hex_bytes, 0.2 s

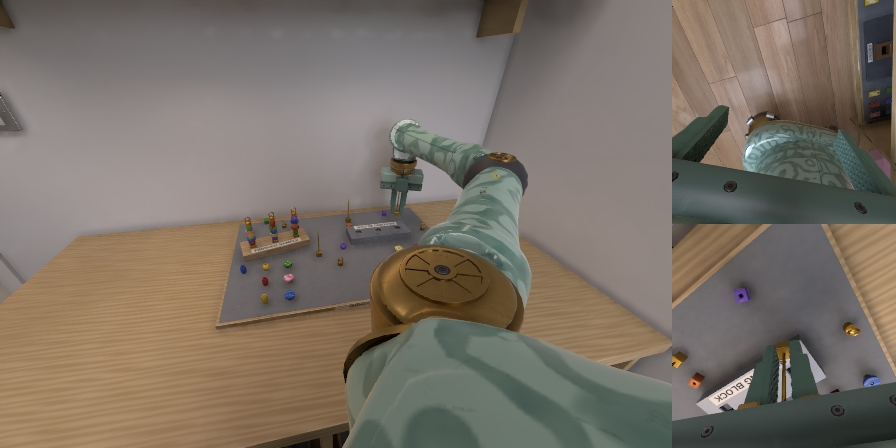R 182 366 676, 0 100 1, 99 0 -17, 13. L -301 704 -154, 0 100 0, 28 0 96, 110. Base. Head -74 32. Camera 1286, 0 53 85, 100 0 0

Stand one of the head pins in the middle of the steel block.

6DA7287F681480F653FFF800800800800800800000800800800800800
